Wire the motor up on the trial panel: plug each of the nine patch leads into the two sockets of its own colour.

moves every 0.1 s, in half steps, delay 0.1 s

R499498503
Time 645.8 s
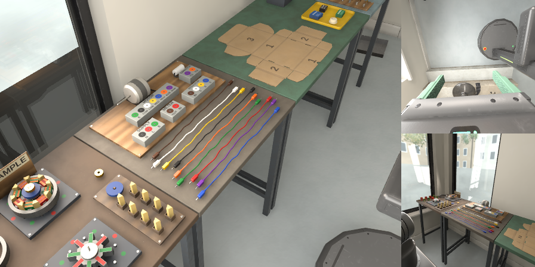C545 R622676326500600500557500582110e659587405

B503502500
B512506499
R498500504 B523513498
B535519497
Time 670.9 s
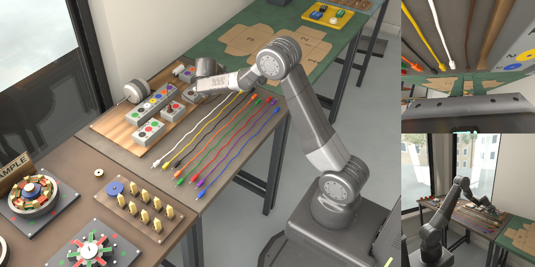C545 R519749573537571560415500552019e550660481

R503500501
R510508515
R517516530
R520524535
R520526530
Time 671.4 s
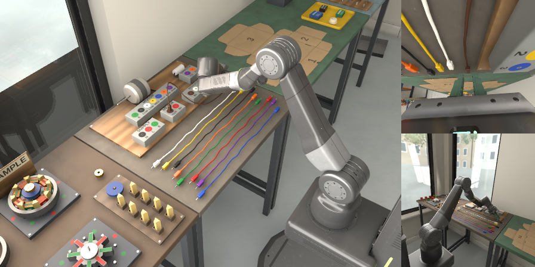C545 R521753579537571560415500552019e550662485

R517526522
R510520515
R507512507
hold
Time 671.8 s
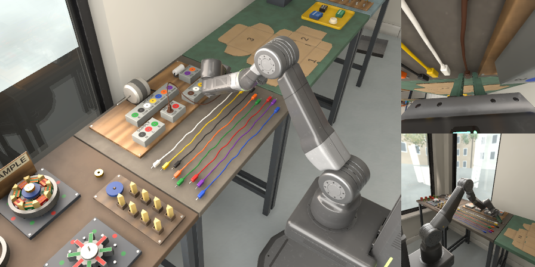C545 R524757583537571560415500552019e550665489

R501498497
R499498498500500500481
hold
hold
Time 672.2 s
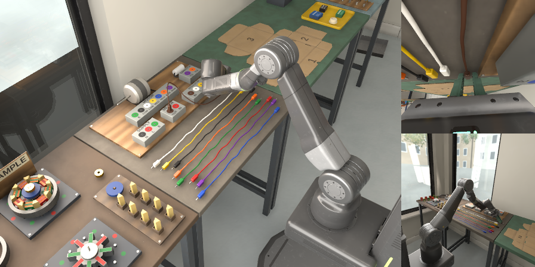C545 R524757583537571560415500552019e549665489

hold
hold
hold
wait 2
R497484495500504507500
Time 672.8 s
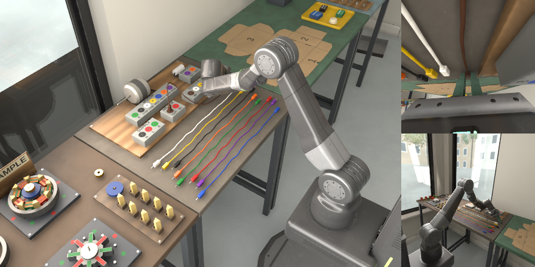C545 R524757583537571560415500552011e549665489

R490468492499510513500
R486450490496514519500
R482440488494518523500
R479430485494520528500
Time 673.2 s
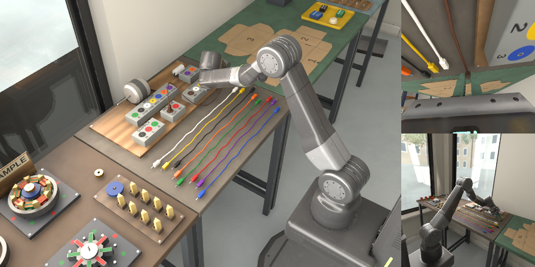C545 R521748581533577555421490560011e552661485

R476432485495522529500
R476440482493524530500
R477450479493524530500
R476462477493524530500
